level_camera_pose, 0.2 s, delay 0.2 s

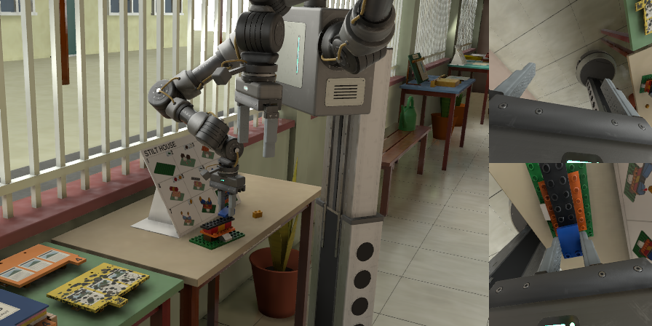R -33 641 1795, 0 100 0, -77 0 63, 30. L 31 259 1114, 0 100 0, -39 0 92, 110. Base. Camera 725, 1 26 97, 100 -4 0
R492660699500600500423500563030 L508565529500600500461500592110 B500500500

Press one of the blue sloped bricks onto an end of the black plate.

R492662699500600500423500563000
